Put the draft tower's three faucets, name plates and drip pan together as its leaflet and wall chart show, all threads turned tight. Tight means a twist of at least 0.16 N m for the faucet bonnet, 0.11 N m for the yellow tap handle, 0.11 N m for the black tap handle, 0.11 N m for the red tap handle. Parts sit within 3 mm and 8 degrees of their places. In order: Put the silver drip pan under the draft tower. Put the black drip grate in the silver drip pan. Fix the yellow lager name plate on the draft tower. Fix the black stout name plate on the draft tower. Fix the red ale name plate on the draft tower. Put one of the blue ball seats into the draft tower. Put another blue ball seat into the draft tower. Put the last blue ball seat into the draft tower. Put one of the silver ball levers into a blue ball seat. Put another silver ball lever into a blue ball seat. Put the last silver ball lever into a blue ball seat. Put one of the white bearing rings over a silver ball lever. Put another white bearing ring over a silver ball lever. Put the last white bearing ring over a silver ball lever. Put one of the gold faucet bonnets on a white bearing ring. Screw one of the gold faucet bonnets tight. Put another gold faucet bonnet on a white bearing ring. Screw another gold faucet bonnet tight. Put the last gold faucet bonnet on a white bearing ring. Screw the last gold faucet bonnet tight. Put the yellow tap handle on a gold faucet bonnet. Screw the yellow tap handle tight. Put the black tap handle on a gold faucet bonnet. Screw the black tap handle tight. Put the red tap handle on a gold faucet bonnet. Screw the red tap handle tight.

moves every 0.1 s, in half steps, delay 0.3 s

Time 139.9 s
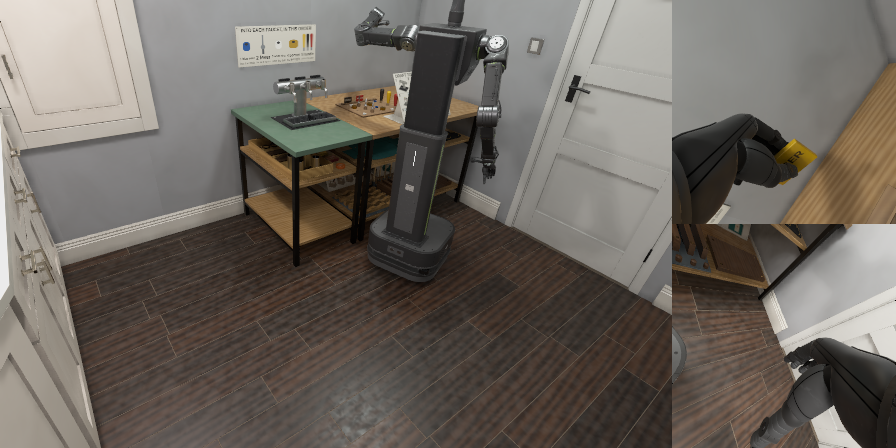C533 R723730728511598484545510589081t513490603i518589604m503590605r489590602l476588586e682627676 L566591932497598517527517405001t513467605i520454605m507454605r491464547l482465543e548571833

hold
B499500502
B496498514
L501496496 B492494531
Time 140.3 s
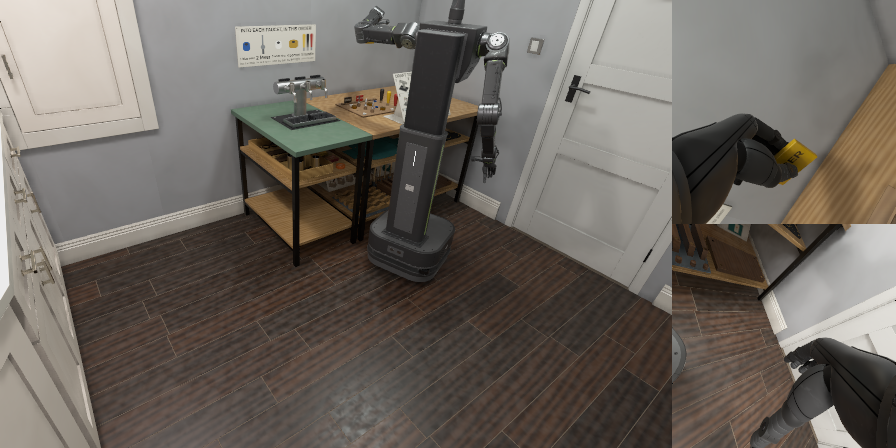C533 R723729728511598484545510589081t513490603i518589604m503590605r489590602l476588586e682626677 L566591932497598517527517405001t513467605i520454605m507454605r491464547l482465543e548569833

R500498498 B488491547
B486490554
B486490553
B489492543
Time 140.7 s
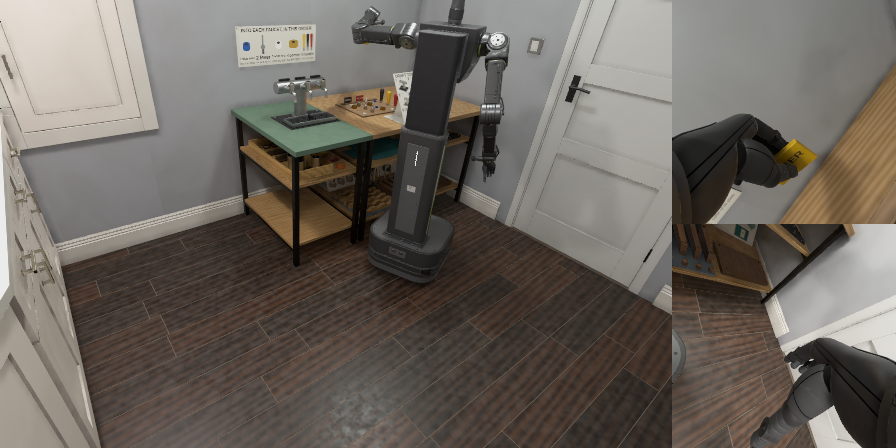C533 R723729731512598484539510592081t513490603i518589604m503590605r489590602l476588586e684626677 L554591925496599517533517407001t513467605i520454605m507454605r491464547l482465543e544569827

B493495525
B497499512
B499502514
L501500503 B498505528
